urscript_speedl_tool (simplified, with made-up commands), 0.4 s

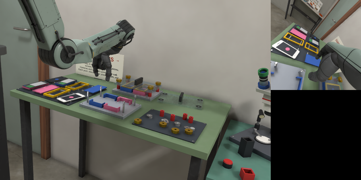R -134 325 1188, 2 100 5, -72 -2 70, 40, tips 20 15 149, 19 97 150, 8 52 90, -13 48 80. Camera 431, 3 31 95, 100 -8 0

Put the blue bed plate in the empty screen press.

speedl(in_tool([-0.048, 0.154, 0.088, -0.02, -0.04, -0.61]), a=5)
rq_move(166)
set_thumb([0.000, 0.000, 0.000])
set_index([0.000, 0.000, 0.000])
set_middle([0.000, 0.000, 0.000])
set_ring([0.000, 0.000, 0.000])
